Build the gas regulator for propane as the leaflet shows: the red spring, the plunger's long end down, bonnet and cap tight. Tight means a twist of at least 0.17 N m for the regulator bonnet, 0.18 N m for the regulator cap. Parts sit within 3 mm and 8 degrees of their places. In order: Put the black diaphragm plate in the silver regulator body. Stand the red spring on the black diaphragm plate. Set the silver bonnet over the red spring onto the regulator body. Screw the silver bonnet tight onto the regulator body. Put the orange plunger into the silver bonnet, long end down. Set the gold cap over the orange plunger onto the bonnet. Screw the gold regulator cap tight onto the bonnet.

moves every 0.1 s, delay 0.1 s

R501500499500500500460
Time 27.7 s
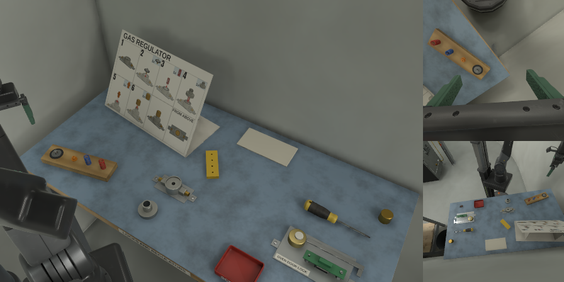C548 R364694437500600500409500458110e403594364

R502501504500500500460
R504503511500500500460
R507510519
R510518525
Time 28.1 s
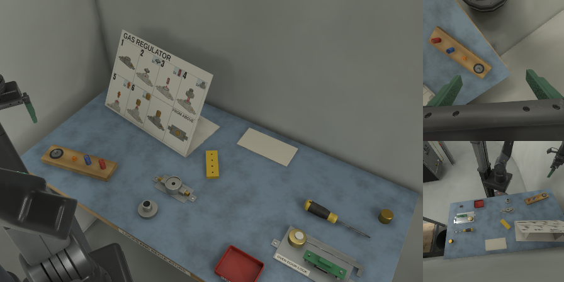C548 R365695440500600500409500458098e402594365

R511527528500500500460
R510533528500500500460
R510536526
R509538523501500500500
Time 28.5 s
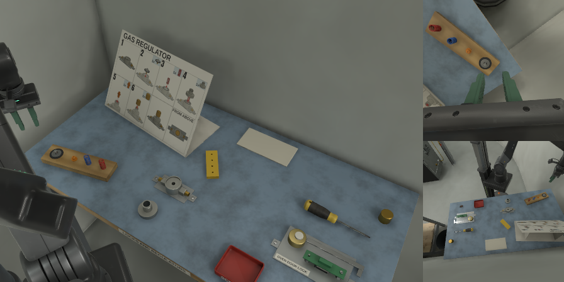C548 R369708453500600499409500458030e398599378

R508541520
R506543516
R504540511
R503534506
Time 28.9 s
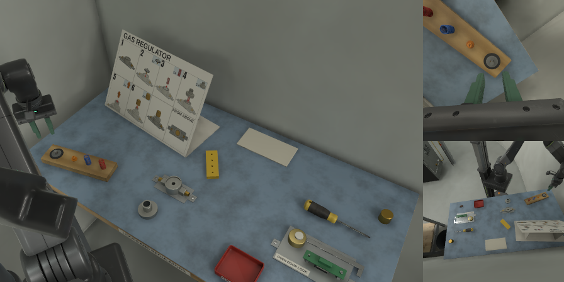C548 R372727461500600500409500458030e393607392

R502525502
R501517500
R501510499
hold
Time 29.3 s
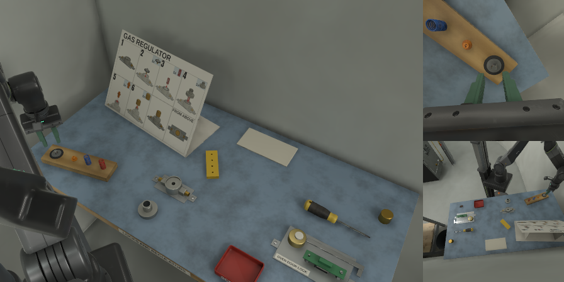C548 R373737463500600500409500458030e390613399

hold
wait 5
R500505498
R500512497
R500518498
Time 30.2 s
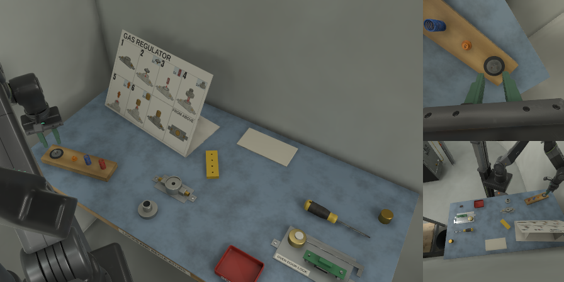C548 R373739462500600500409500458030e389614400

R500519499
R500515499
R501509499500500500470
R501505499
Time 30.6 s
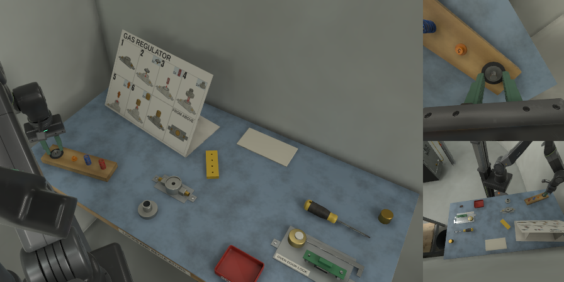C548 R373747462500600500409500458030e387617404

R500503499
hold
hold
hold
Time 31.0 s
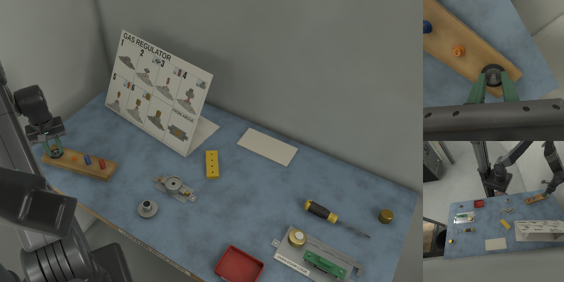C548 R373748462500600500409500458014e386618404

hold
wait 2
R501492500
R502483499
R507475497
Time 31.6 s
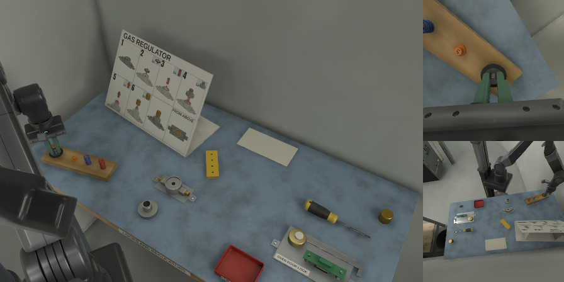C548 R373746462500600500409500458011e387618404

R515470494
R529473490
R542480486
R549486484
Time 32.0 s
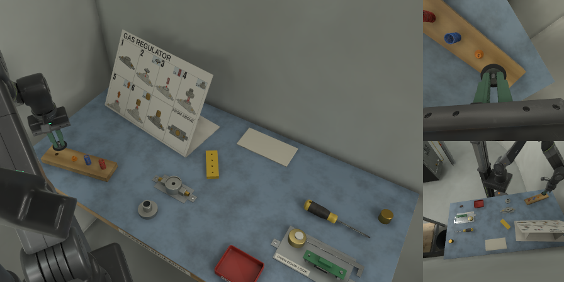C548 R382735459500600500409500458011e393610397

R551490483
R551493483
R551494483
R551496482
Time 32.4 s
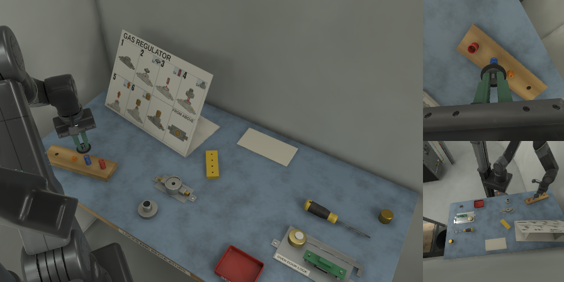C548 R402731453499600500409500458011e406604391

R551497482
R551498483
R551500483
R551501483
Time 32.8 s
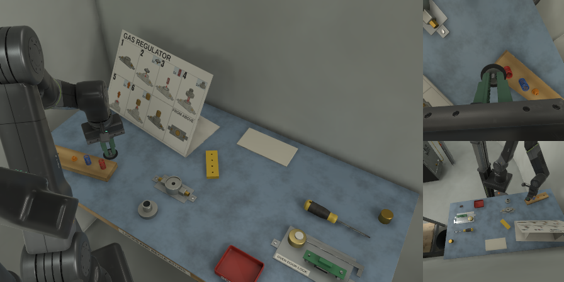C548 R428730445499600500409500458011e416600387

R550501483
R550503483
R551505483
R551506483500500500500
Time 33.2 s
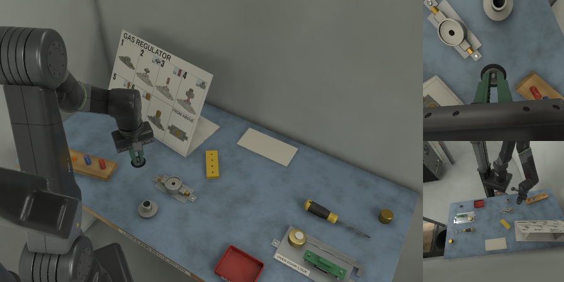C548 R448731439499600500409500458011e427599385

R549508484
R541510487
R532511490
R520510493
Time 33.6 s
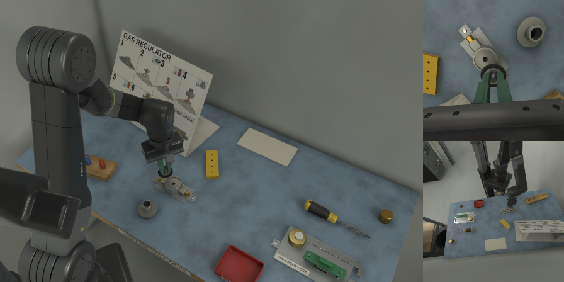C548 R471735431499600500409499458011e438601387

R509509496
R503506498
hold
hold
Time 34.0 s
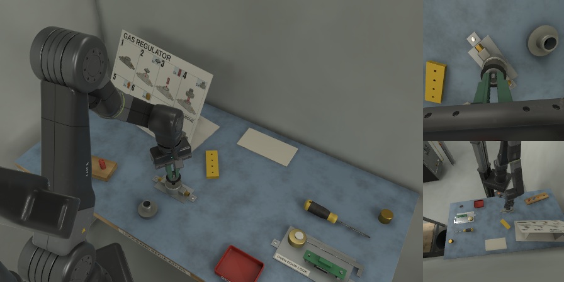C548 R475739430499600500409500458011e442604390

hold
hold
hold
R498499500
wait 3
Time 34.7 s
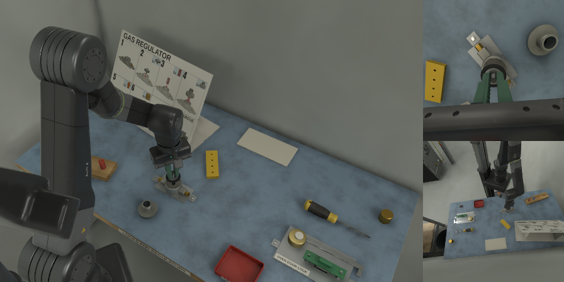C548 R475739430500600500409500458011e442604390

R499500499
R498500499
R497501499
R498503499
R499505499
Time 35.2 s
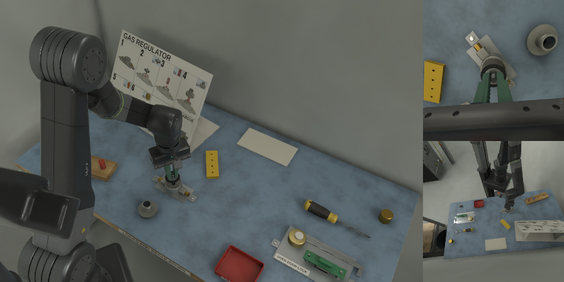C548 R474739430500600500409500458011e441604390

R500505499
R500505499
R499505499
R499504499
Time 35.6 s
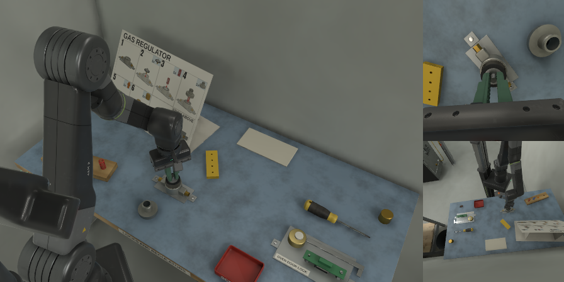C548 R474742430499600500409500458011e442605392

R499504499
R499505499
R499505499
R500505499
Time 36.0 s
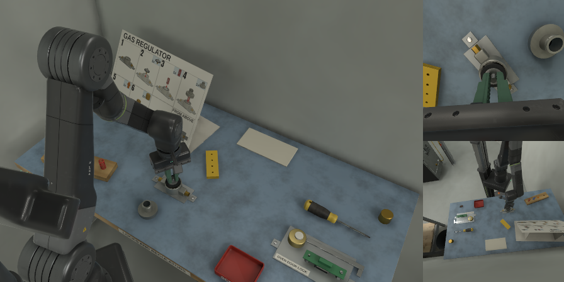C548 R474744430500600500409500458011e443606394

R500505500
R499504500
R499503499
hold
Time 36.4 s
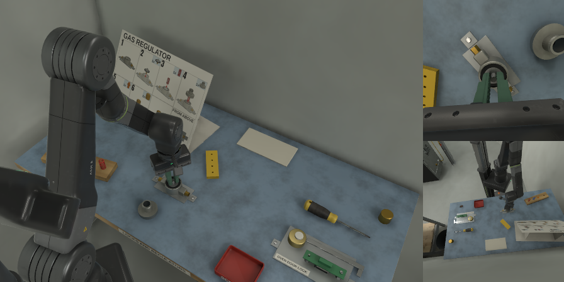C548 R474747430500600500409500458011e444607396

hold
hold
R499500499500500500511
hold
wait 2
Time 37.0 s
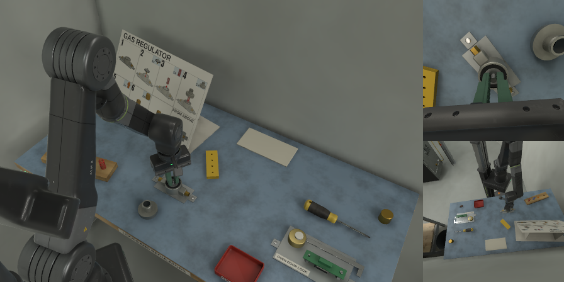C548 R474747430500600500409500458018e444608396

hold
R500499500
hold
hold
hold
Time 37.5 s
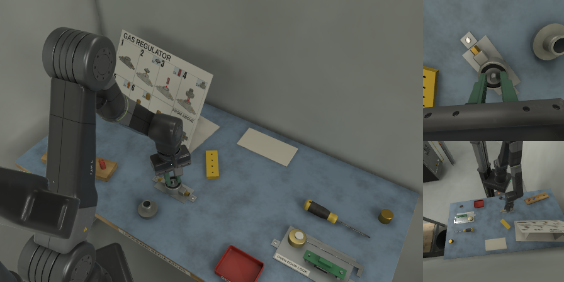C548 R474747430499600500409500458022e444608396

R499490499
R497480499500500500514
R487475503
R475477507
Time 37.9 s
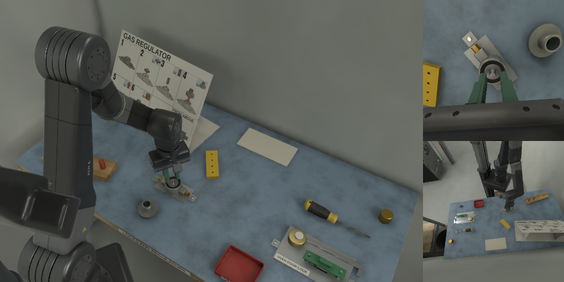C548 R473741430499600500409500458022e442605393

R464482511
R457488513
R453493514
R452496513500500500500
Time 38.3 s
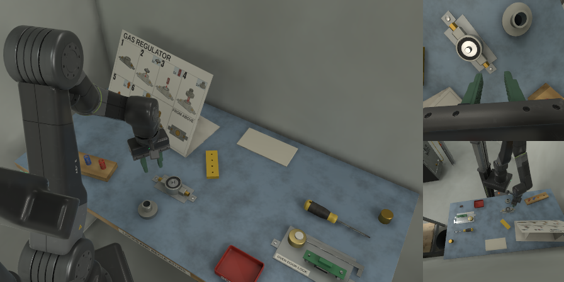C548 R457734436500600500409500458036e432601388

R452498513
R453499514
R453501514
R454502513
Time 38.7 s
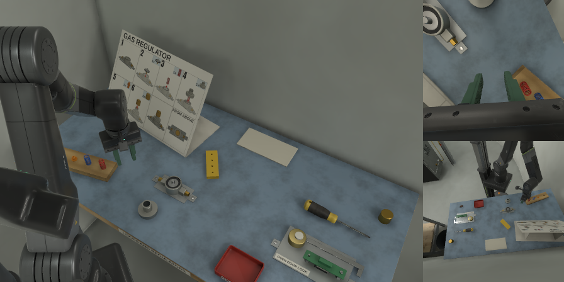C548 R435734442500600500409500458036e422601388

R459503512
R467503510
R477504507
R486504503
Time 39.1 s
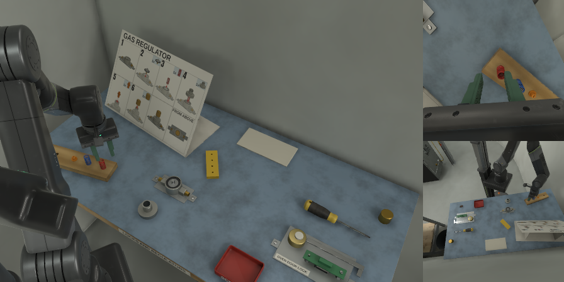C548 R419735447500600500409500458036e413603391

R493502501
hold
hold
hold
hold
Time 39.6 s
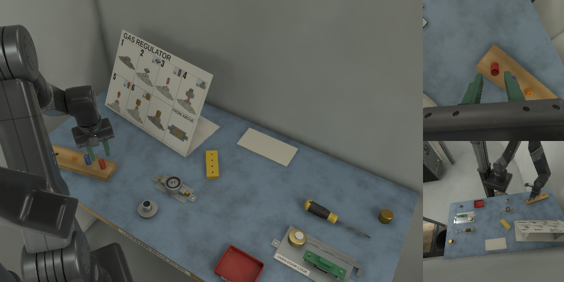C548 R416736448500600500409500458036e411604392

hold
R501500499
hold
R501499498
hold
R500499499
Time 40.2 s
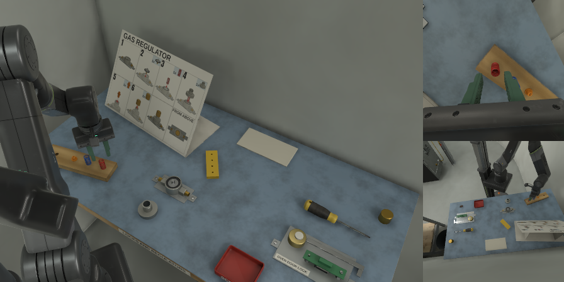C548 R416736447500600500409500458036e411603392

R500500499
R498505498
R497510498
R498514498
R499516499
